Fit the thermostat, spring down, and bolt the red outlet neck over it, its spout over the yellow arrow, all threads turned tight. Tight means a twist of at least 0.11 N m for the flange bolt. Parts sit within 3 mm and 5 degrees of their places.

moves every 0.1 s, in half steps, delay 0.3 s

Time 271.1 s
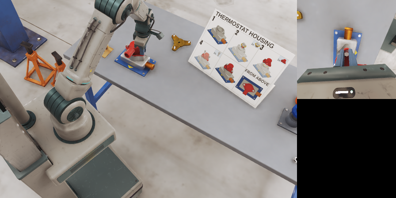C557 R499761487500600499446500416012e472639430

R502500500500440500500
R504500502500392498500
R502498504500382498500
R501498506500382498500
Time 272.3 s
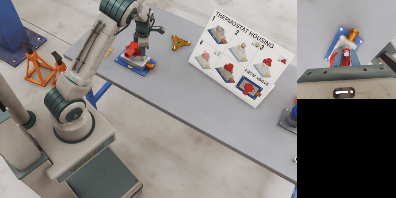C557 R499761487500600499506499400022e479641427

R496502496500618502500e469494517
R496502496500618502500
R496502498500602502510
R498502500500524500500
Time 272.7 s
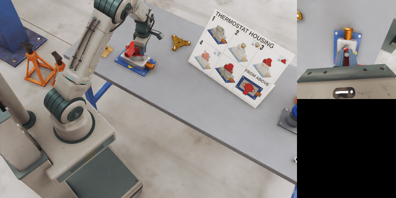C557 R499761486500600499446499416012e472640430

R502500502500438498500
R504498500500392498500
R504498502500384500500
R502498504500382500500e544510476
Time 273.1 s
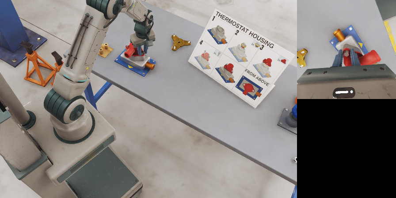C557 R499761486500600499416500445022e470639432

R502498504500398500478
R500500500500476500500
R498502498500562500500
R497502494500608500500
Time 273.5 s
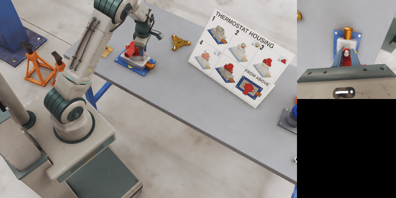C557 R499761487500600499484499401022e478641427

R498502496500618502500
R496502496500620502500e468494519
R496502496500606502510
R498502498500526500500
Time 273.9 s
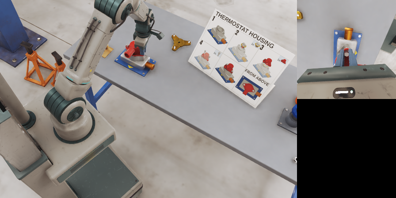C557 R499761486500600500447500415012e472639430

R502502502500440498500
R504500502500394498500
R504498502500384500500
R502498504500382500500e542510476
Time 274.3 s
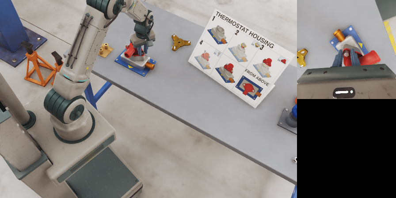C557 R499761486500600500417500445022e470639432

R502498504500398498478
R500500500500476500500
R498500496498562502500
R497502494500608502500
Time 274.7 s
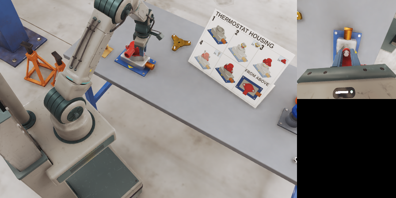C557 R499761487500600500474500403022e476640428

R495502494500618502500e466492519
R496502496500620502500
R496502496498604500510
R498502500498526500500
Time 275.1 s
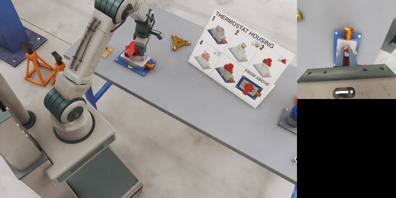C557 R499761486500600500446500416012e472639430

R502500502500440500500e523504486
R506498501500392500500
R504498502500382498500
R500498504500382498500
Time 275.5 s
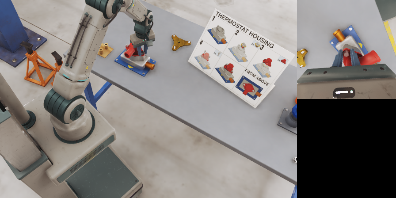C557 R499761486500600499417500445022e470639432

R500500502500400500478e536510478
R502500500500478500500
R500502498500562502500
R497502494500608502500
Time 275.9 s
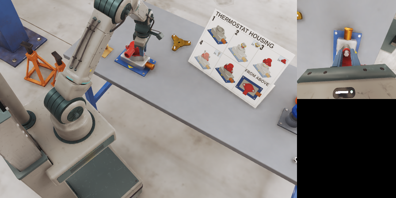C557 R499761487501600499484499401022e477641427

R497502494500618502500
R498502496498618500500
R498502496498604500510e472496519
R500502498500526500500
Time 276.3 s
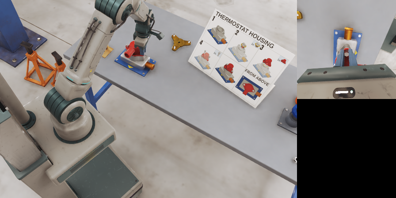C557 R499761486500600500446500416012e472640430

R502500500500442500500
R502500502500394500500
R502500504500384498500
R502498504500382498500
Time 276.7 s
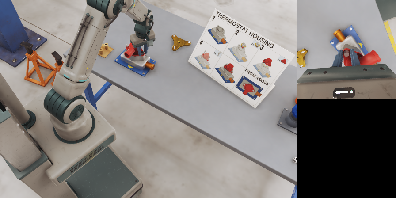C557 R499762486500600500417500445022e471639431

R500498504500390500500e536510478
R500500502500430500500
hold
R500498500500496500500
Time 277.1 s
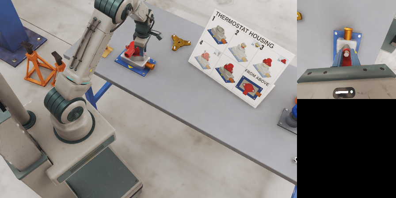C557 R499761487501600499484499401022e477641427

R500498500
hold
R500500500500500500478
hold
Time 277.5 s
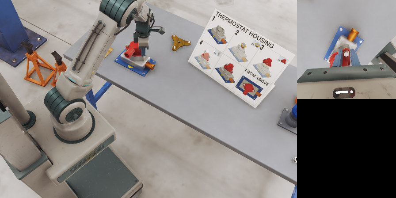C557 R499761487500600499505499400022e479641427

hold
hold
R500500498500504500500
R500500498500518500500
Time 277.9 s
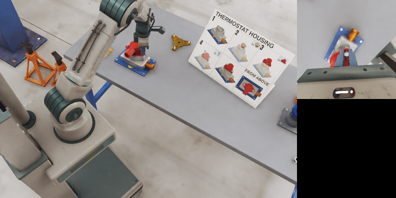C557 R499761487500600499505499400012e479641427

R500500498500534500500
R500500498500542500500
R500500498500544500500
R500500498500544500500
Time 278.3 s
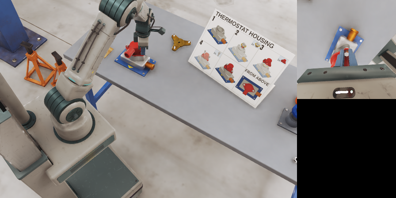C557 R499761487500600499493499400012e477641427

R500502498500544500500
R500502498500544500500
R500502498500544502500e492498505
R500502498500542502500
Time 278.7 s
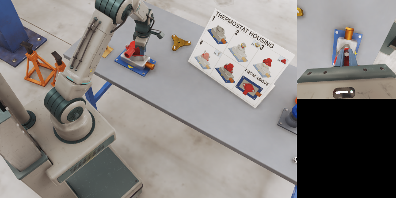C557 R499761487501600499463499407012e474640429

R500502498500542500500
R500502498500544500500
R500502498500544500500
R500502498500544500500
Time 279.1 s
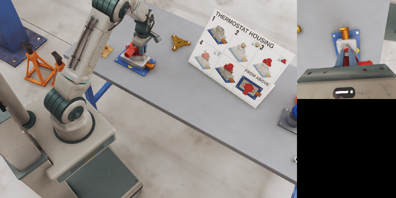C557 R499761486500600499436500423012e472640431

R500502500500542500500
R500502500500532500500
R500502500500522500500
R500502500500516500500
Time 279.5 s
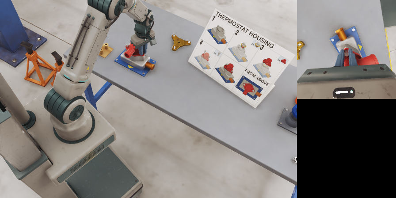C557 R499761486500600499416500446012e469639432

R500502500500516500500e502502500
R500500500500494500500
hold
hold
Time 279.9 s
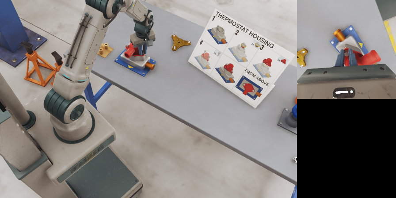C557 R499761486500600499409500458012e468639433

hold
hold
R500500500500500500510
hold
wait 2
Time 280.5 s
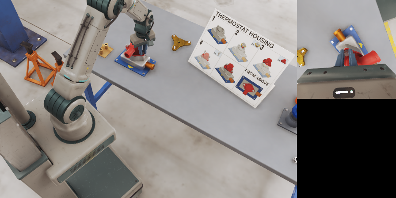C557 R499761486500600499412500453012e469639432

R500490500
R500470500
R500444498504500498514
R498422496511500493500
R495416492519500488519
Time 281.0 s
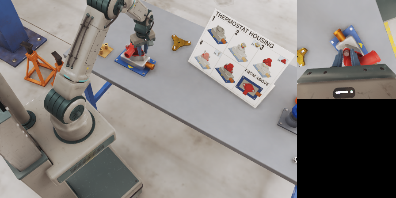C557 R499760486500600499412500453022e468638431

R493426489527500483500
R493438489530500479505
R493442489532500479500
R493448489530500481500
